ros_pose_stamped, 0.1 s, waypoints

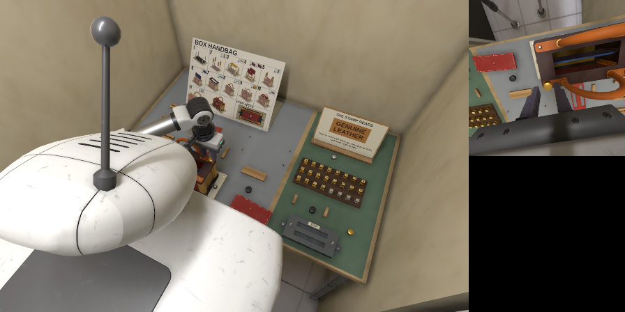R 537 148 178, -1 -1 -100, -5 100 0, 28. Base. Camera 106 -205 1007, 47 27 -84, 44 -89 -4
pose: {position: {x: 0.5373, y: 0.1477, z: 0.1776}, orientation: {x: 0.023, y: -1.000, z: 0.002, w: 0.005}}
gripper: {position: 0.0278}
base: {forward: 0.0000, left: 0.0000, turn_left: 0.000}

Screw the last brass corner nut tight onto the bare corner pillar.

pose: {position: {x: 0.5347, y: 0.1475, z: 0.1795}, orientation: {x: 0.026, y: -1.000, z: 0.003, w: 0.003}}
base: {forward: -0.0142, left: -0.0010, turn_left: 0.000}
